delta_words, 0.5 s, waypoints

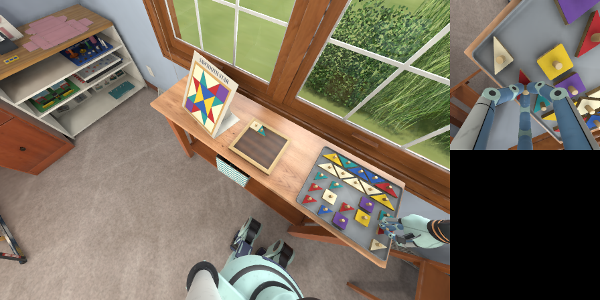R 620 646 -20, 0 100 0, 26 0 97, 7, tips 0 -10 146, 11 6 146, -10 6 146. Base. Camera 689, 0 90 44, 100 0 0

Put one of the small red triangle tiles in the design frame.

R left 40 up 42 away 39 cw 8 close 7t500506497i491495495m509494495
